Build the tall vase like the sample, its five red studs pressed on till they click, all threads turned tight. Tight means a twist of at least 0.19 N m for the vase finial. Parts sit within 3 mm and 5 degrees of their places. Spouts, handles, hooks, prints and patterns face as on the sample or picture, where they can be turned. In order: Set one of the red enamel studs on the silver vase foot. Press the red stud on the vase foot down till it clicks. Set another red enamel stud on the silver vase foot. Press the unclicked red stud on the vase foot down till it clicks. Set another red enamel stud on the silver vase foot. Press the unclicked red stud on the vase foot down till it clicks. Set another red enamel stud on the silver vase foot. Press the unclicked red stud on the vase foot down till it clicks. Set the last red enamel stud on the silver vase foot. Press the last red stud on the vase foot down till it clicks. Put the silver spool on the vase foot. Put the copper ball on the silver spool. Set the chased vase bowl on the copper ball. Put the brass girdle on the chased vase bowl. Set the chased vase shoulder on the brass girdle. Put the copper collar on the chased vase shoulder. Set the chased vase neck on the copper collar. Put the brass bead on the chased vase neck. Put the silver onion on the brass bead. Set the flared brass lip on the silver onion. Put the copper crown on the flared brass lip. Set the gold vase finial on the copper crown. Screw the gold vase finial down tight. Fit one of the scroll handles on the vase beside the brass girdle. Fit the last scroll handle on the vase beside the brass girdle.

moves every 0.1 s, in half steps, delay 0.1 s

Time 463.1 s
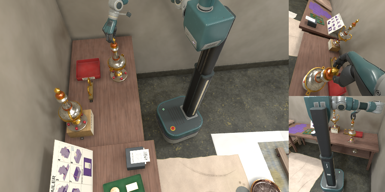C559 R448759517500600499456499410025t509524624i524564625m506564625r490541556l478542551e517702594

Rt502494500i500508500m500508500r500500502l500499502
Rt504493500i500513500m501510500r500499506l500499503
Rt505495500i500511500r500499505l501498506
Rt504498500i500505500l500500504
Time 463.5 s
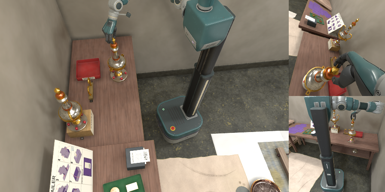C559 R448759518500600499456499410037t510519624i524571625m506571626r490541558l478541552e517702594

Rr500500502l500500502
Rr500500502l500500502
R504490498
R504466498r500500502
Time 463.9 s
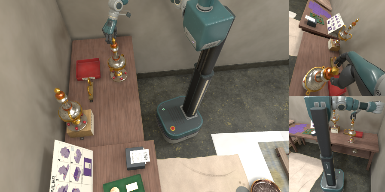C559 R448759518500600499456499410044t514517624i524576625m506575626r490540563l478540557e517702594

R502446498t501501501r500500502l501500501
R502442498r500500502l501500501
R504454498r500500502
R504474498l500499501
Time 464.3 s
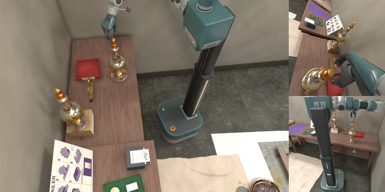C559 R448749518500600499456499410043t515518625i524576625m506575626r490540565l479540558e517700595

hold
hold
hold
B503501505
B508503517
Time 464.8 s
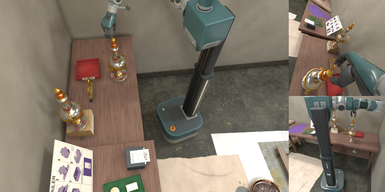C559 R448747517500600499456499410043t515518625i524576625m506575626r490540566l478539559e517699594

B515505532
B521508546
B527510556
B531512565
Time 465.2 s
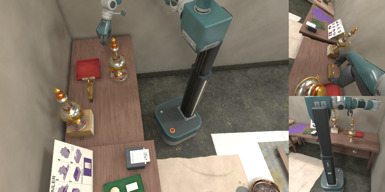C559 R439747494500600499468499405043t515518625i524576625m506575626r490540566l478539559e498699579

B533513571
B534514575
B534514576
B534513574
